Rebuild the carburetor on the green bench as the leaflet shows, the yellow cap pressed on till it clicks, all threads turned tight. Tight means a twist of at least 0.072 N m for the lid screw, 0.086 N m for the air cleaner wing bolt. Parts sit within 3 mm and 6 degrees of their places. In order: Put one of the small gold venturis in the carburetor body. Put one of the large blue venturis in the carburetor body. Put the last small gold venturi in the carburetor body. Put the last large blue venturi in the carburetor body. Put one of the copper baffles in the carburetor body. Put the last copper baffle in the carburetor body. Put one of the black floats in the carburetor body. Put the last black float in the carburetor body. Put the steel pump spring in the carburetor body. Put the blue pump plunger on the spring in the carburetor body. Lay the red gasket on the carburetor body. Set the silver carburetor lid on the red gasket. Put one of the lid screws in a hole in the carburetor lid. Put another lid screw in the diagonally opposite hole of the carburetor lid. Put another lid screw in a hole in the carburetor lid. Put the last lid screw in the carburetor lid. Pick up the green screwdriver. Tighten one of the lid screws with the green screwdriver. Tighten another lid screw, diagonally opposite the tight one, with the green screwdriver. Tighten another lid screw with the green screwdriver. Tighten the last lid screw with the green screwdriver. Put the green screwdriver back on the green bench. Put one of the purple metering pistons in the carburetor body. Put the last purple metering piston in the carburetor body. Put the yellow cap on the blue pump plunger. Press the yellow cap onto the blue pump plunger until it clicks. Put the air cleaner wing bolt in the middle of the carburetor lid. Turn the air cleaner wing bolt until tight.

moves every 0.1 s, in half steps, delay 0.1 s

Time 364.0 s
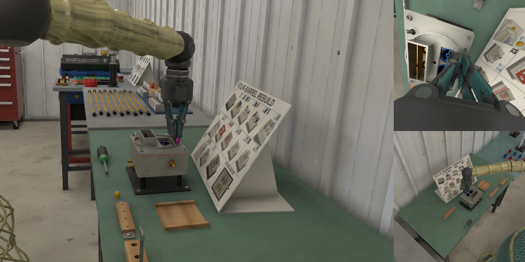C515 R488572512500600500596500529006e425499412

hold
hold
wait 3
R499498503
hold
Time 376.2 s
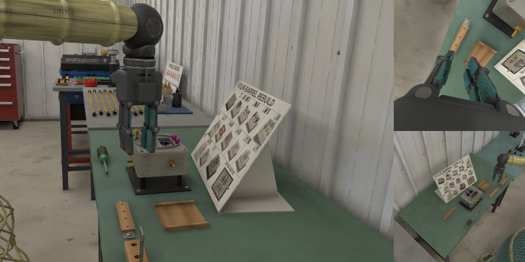C515 R473560433500600501589500545033e380500358

R524516384498516501500e464518473
R524520384498516501500e465520475
R525522385499516498500e466518476
R523528389499512498500e474520481
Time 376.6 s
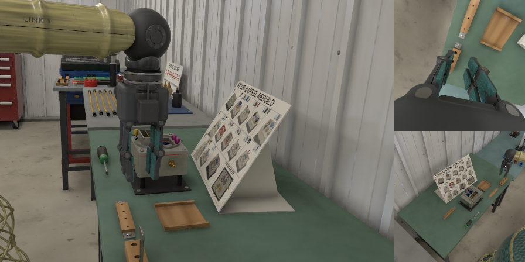C515 R478564407500600501594500534033e372504352

R519536398499510498500e482520486
R515540429e489520490
R509536461
R503522486497500499500
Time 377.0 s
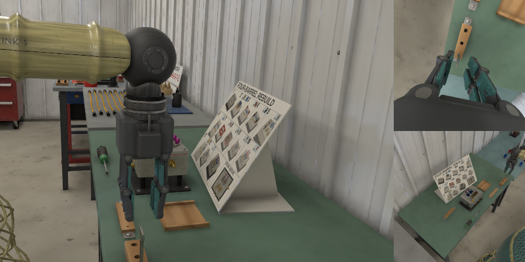C515 R481572390500600501595500530033e369508350

R501506497
hold
hold
R499514503500500500483
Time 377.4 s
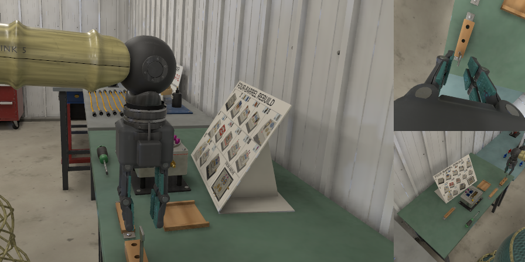C515 R481573389500600500596500530033e369508349

R499528503
R499532503
R499526503
R499516503
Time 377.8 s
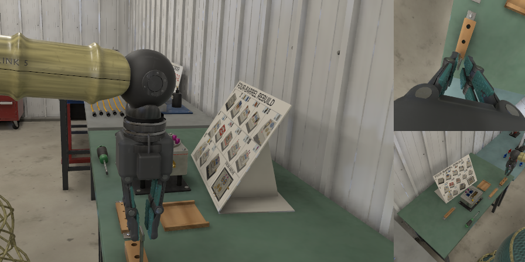C515 R481579390500600500596500530016e370510349

hold
hold
R500498500500500500484
hold
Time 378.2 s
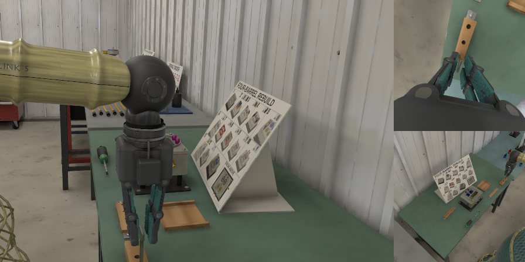C515 R481580390500600500596500530014e370510349

hold
hold
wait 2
R499476503e497496499
R500450507e498488501
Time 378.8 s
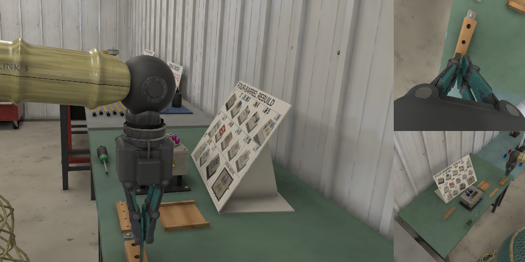C515 R481580390500600500596500530003e370510349

R497434530500492500500e503478505
R497430559500482500500e515474512
R497434589500464500500e527468521
R494442607498446501500e535472525
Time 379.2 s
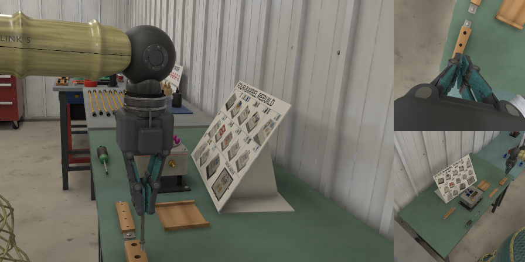C515 R481565398501600500592499539003e372504352

R493450617498436501500e540474529
R494456619501432502500e545478534
R494462622501430502500e549482538
R494464622501430502500e552482541
